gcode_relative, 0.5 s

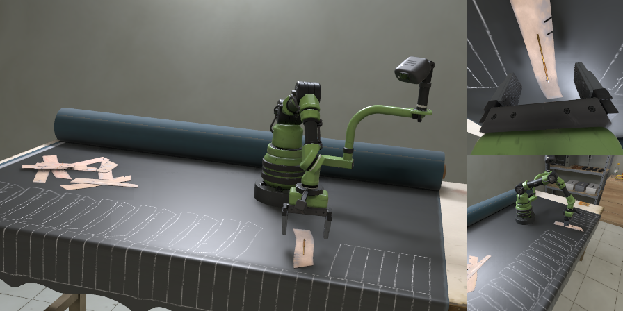R 365 120 47, 1 0 -100, 13 -99 0, 94. Camera 1814 267 602, -94 -22 -25, -25 97 7

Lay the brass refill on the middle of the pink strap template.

G91 G1 X-32.6 Y-10.9 Z74.3 A0.0 B0.0 C0.0 S93.7
